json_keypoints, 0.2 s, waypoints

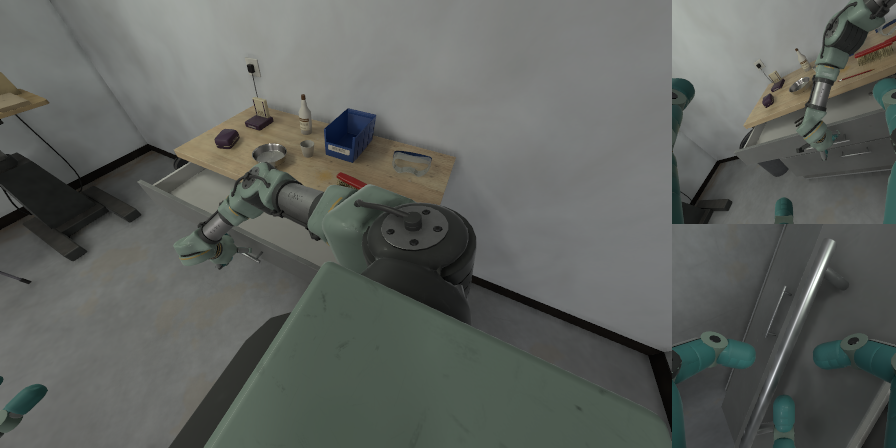R 598 -306 48, 23 -49 -84, -13 -87 47, 48, tips 0 -32 133, 28 16 133, -28 16 133. L 411 90 471, 33 -94 -7, -94 -33 -6, 142, tips 0 82 147, 71 -41 147, -71 -41 147. Camera 63 -68 746, 30 -57 -76, -88 -47 0
{"right": {"points": [570.5, -247.9, 149.3, 602.5, -276.5, 32.1, 593.9, -335.9, 64.0], "thumb": [0.0, -31.9, 132.9], "index": [27.6, 16.3, 132.7], "middle": [-27.7, 15.9, 132.6]}, "left": {"points": [371.3, 202.8, 479.0, 334.4, 63.4, 465.4, 487.3, 116.2, 475.8], "thumb": [0.0, 82.0, 146.6], "index": [71.1, -41.0, 146.5], "middle": [-71.1, -41.1, 146.5]}}

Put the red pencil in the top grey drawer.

{"right": {"points": [555.9, -244.2, 201.6, 586.9, -269.8, 83.5, 577.8, -330.2, 113.9], "thumb": [0.0, -31.8, 132.7], "index": [27.9, 16.3, 132.9], "middle": [-27.3, 15.9, 132.7]}, "left": {"points": [371.0, 203.0, 479.1, 334.2, 63.6, 465.4, 487.0, 116.5, 476.0]}}
